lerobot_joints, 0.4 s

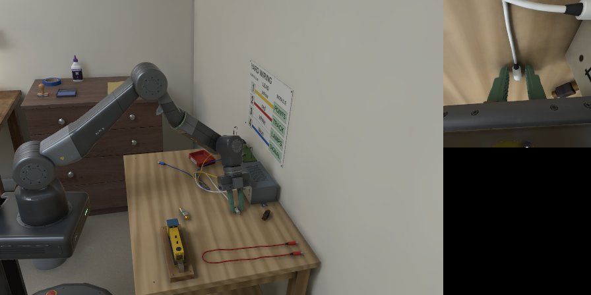R joints -18 63 66 -30 55 108, 705 52 17, 12 -39 -91, 95 30 -1, 24. Torso joints 464. Base. Camera 533 -1015 815, 9 88 -46, 100 -8 4
{"j1.pos": -17.8, "j2.pos": 63.2, "j3.pos": 65.9, "j4.pos": -29.8, "j5.pos": 55.2, "j6.pos": 108.4, "grip.pos": 22, "t1.pos": 464.4, "forward.pos": 0.0, "left.pos": 0.0, "turn_left.pos": 0.0}

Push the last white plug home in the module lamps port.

{"j1.pos": -17.7, "j2.pos": 63.5, "j3.pos": 66.2, "j4.pos": -30.1, "j5.pos": 54.5, "j6.pos": 108.3, "grip.pos": 0, "t1.pos": 464.3, "forward.pos": -0.1, "left.pos": 0.0, "turn_left.pos": 0.0}
